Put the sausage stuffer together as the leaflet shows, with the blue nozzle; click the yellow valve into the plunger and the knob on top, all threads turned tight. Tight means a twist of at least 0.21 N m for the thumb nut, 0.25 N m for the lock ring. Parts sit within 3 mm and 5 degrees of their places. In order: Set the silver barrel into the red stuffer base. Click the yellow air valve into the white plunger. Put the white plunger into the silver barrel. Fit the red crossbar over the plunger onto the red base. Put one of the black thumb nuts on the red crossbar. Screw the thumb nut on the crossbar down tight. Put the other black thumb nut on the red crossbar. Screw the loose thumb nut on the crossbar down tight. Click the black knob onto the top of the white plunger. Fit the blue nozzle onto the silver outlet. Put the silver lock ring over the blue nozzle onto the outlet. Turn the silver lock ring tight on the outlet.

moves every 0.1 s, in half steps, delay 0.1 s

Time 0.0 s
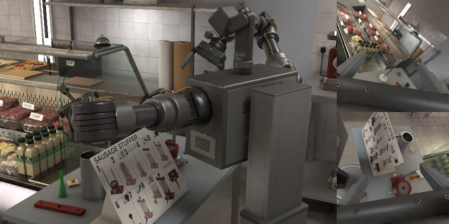C517 R525596686439573469425459551110e601558758 L422607640469507595585458531110e458585515

hold
R500496500 L500496500
R500488500e500488500 L500488500e500488500
R500476500e500474500 L500474500e500474500
R500462500e500462500 L500462500e500460500
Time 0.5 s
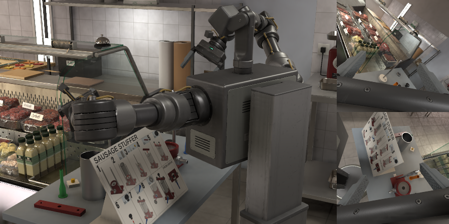C517 R525596686439573469425459551110e601558758 L422606640469507595585458531110e458585515

R502452499e502456499 L502452499e502456499
R503448500e502454499 L502448499e502454499
R500448500e502450499 L500446500e502452499
R500450500e502452499 L500450500e500452500
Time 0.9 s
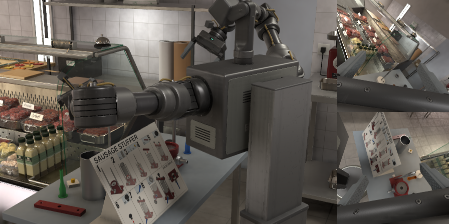C517 R525587686439573469425459551110e602549758 L422597640469507595585458531110e458576515

R500454500e500454500 L500456500e500456500
R500456500e498456501 L500456500e500456500
R500456500e498456501 L501456502e498456501
R500454500e500454500 L501452502e500454500
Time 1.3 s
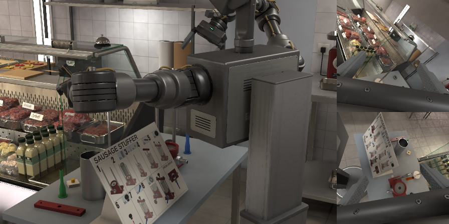C517 R525576686439573469425459551110e602540758 L422587640469507595585458531110e458567515

R500454500e500454500 L500454500e500454500
R500454500e500454500 L500454500e500454500
R500454500e500454500 L500454500e500454500
R500454500e500456500 L500454500e500454500
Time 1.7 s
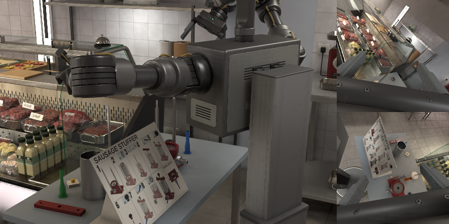C517 R525568686439573469425459551110e602531758 L422579640469507595585458531110e458558515

R501458502e500458500 L500458500e500458500
R501458502e500456500 L500458500e500456500
R502456499e500454500 L500456500e500454500
R502458499e498456501 L500458500e500456500
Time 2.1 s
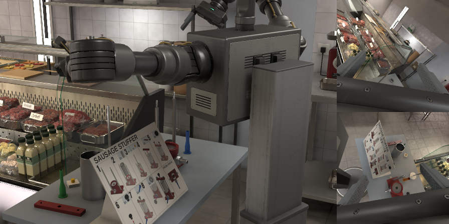C517 R525558687439573469425459551110e602522758 L422569640469507595585458531110e458549515

R500468500e497462503 L500468500e496460501
R500482500e497476503 L500480500e496474501
hold
hold
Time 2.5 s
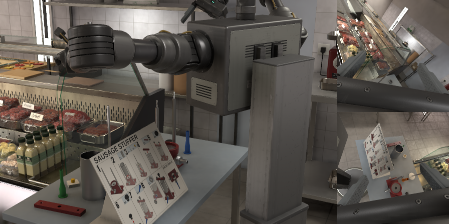C517 R525553686439573469425459551110e601515758 L422563640469507595585458531110e458541515

hold
hold
hold
B497500500
B486500500
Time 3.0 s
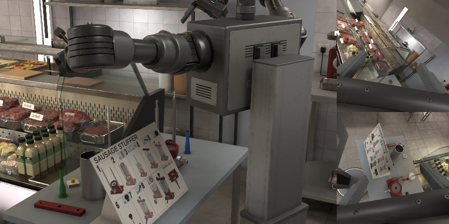C517 R525553686439573469425459551110e601515758 L421563640469507595585458531110e458542515

R502498499 B470500500
B456500500
B448500500
B448500500
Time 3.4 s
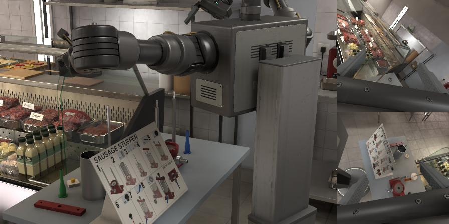C517 R530553680439573469425459552110e608515750 L427564634469508595585458531110e465542507

B456500500
B470500500
L487508519 B485500499
B497500490
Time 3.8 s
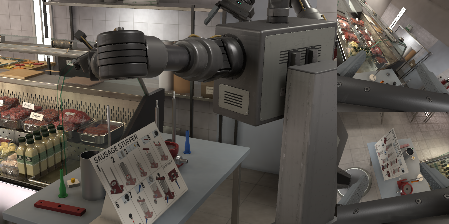C517 R546552661438573470425458551110e620515735 L442562615469506595586458531110e477541492

B502500473
L498500507 B501500455
R509498498 L508496501 B500500445
L512494498 B499500444
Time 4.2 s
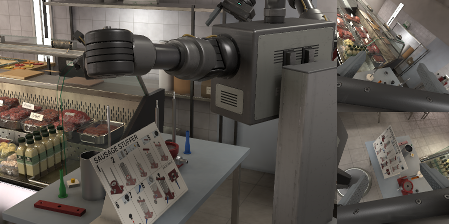C517 R546553665438573473427459555110e630515732 L441564625474507596587458526110e470542500

R509498498 B500500452
B500500467
L493504501 B500500486
R490500500 L492504496
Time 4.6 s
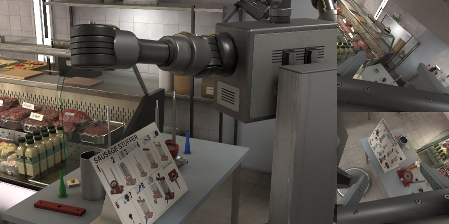C517 R560553671434573483437458566110e649515725 L449563648490507599590458512110e457542518

hold
R501498494
hold
hold
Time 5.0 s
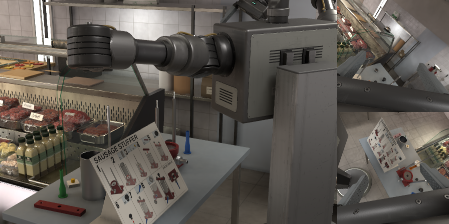C517 R559553670434573483438459566110e649515725 L448563648490507599590458512110e457542518

hold
L498500501
hold
hold
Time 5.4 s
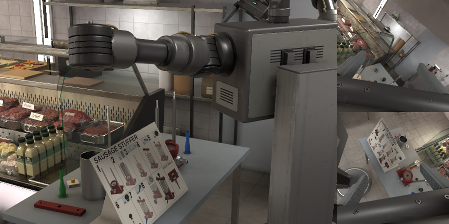C517 R559553671434573483438459566110e649515725 L448563648490507599590458512110e457542518

hold
R506504508499502498500 L495500507497498500500
R512510518499506498500 L487502516493496498500
R523520538496510495500 L476512527486494496500
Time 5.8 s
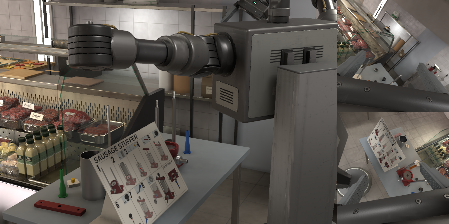C517 R559553671434573483438459567110e649515725 L448563648490507599590458512110e457541518

R532532556493516495500 L466522535479490494500
R546544576491522492500 L462542539472486491500
R556552591491528492500 L460562540467482491500
R563556601491530489500 L465588533461480490500
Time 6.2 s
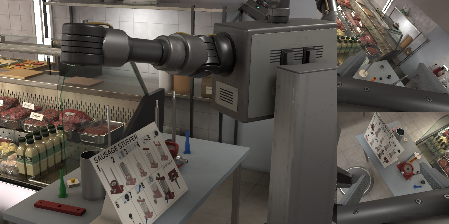C517 R565558681435575487443464574110e658522726 L442568654485520597587457523110e451541525

R565558602490532488500 L470608524460478489500
R565558602490532488500 L477624513460478489500
R563560603488532489500e576552482 L479632506459478487500
R562560602488532489500e572534475 L483632504457480488500
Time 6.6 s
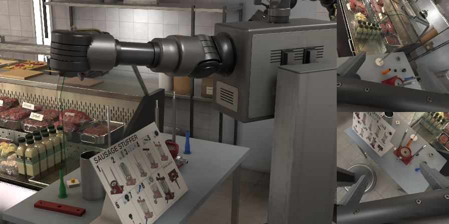C517 R578570701439579495458473587110e675534726 L436588660474546585579459546110e440549539

R566560604490532488500e564526474 L485634504457478488500
R567560605490532488500e549528478 L485634504457478488500
R567560605490532488500e542520479 L485634504457478488500
R564560605490532488500e533518484 L487632506457478488500e486568617
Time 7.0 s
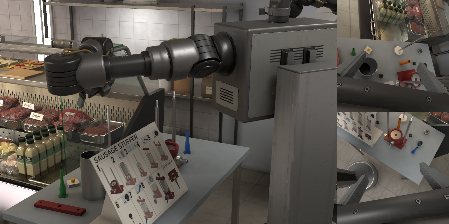C517 R591582721445583501476483596110e688541721 L433614660469569565568469567110e432568558

R566558604490532488500e524510485 L488632504457478488500e492542614
R565560602490532488500e517510492 L488626502458480490500e496524606
R566558604491534489500e507510497 L490618500460482489500e501516600
R563556601491532489500e500512503 L492598499467484491500e504504587
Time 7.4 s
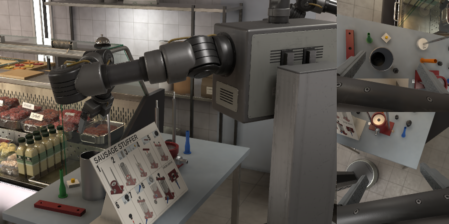C517 R603594742453588505496492600110e693544718 L430640661468587538555485582110e430578579

R561554595491530489500e492502506 L493576501474486493500e504500572
R551546582492526491500e486498509 L494552499482490497500e505500550
R540536565494522492500e485498510 L497532500490494498500e504502530
R528524544498516494500 L499516498496498498500e501498514
